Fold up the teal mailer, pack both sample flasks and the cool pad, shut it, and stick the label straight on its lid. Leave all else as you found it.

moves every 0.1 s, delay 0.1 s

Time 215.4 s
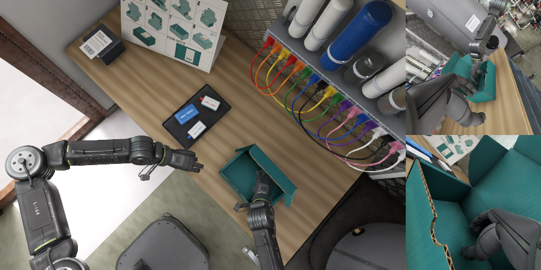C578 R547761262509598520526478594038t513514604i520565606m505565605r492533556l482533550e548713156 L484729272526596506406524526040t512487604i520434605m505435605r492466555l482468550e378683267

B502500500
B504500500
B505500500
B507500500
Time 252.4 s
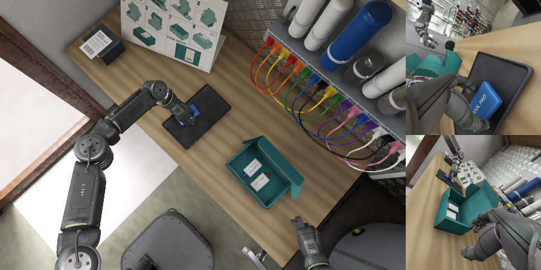C578 R570729221507596526479476595038t513514604i520565606m505565605r492533556l482533550e568689114 L479761326533591524441500581061t513497605i520424605m506424605r492466556l482467550e414699278

hold
hold
hold
hold
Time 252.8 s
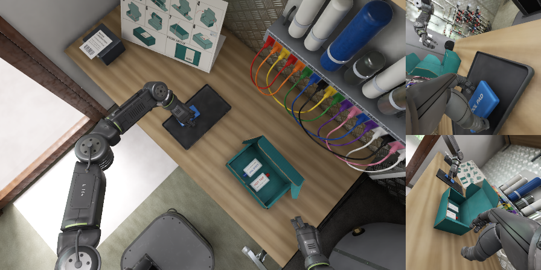C578 R570729221507596526479476595038t513514604i520565606m505565605r492533556l482533550e568689114 L479763326533591524441500581061t513497605i520424605m506424605r492466556l482467550e414700278

Lt500497500i500504500m500503500
Lt500495500i500506500m500505500
Lt500495500i500506500m500505500
Lt500495500i500506500m500505500
Lt500495500i500506500m500505500
Lt500501500i500501500m500505500
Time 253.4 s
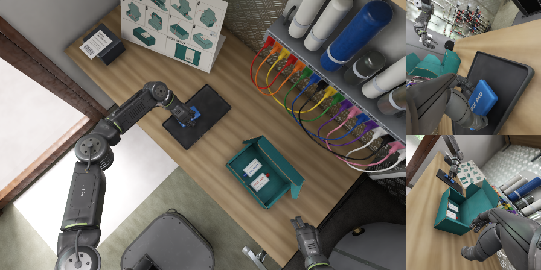C578 R570729221507596526479476595038t513514604i520565606m505565605r492533556l482533550e568689114 L479763326533591524441500581051t513493605i520430605m506430606r492466556l482467550e414700278

Lt500496500i500501500m500501499
Lt500489500i500504500m500503499r500500498l500500498
Lt501483499i500507500m500505499
Lm499507499r500500497l501500498
Lt501484498i499509499m499508498l501499498
